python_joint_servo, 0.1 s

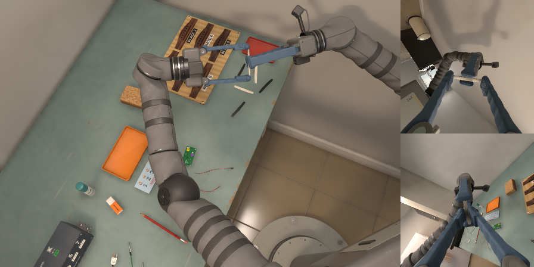R joints 46 26 -39 87 -77 59 -26, 611 25 282, 15 99 -2, 59 -10 -80, 8. L joints 64 20 -43 49 -86 114 24, 617 46 284, -30 -95 -10, 75 -30 59, 66. Camera 182 309 1071, 36 -8 -93, -42 -91 -8
right.servo_j([0.795, 0.460, -0.676, 1.522, -1.353, 1.026, -0.446])
right.gripper.move(0.008)
left.servo_j([1.116, 0.351, -0.753, 0.856, -1.505, 1.996, 0.422])
left.gripper.move(0.066)

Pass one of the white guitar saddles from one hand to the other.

right.servo_j([0.796, 0.458, -0.677, 1.521, -1.353, 1.025, -0.445])
right.gripper.move(0.007)
left.servo_j([1.114, 0.350, -0.752, 0.859, -1.505, 1.994, 0.425])
left.gripper.move(0.082)
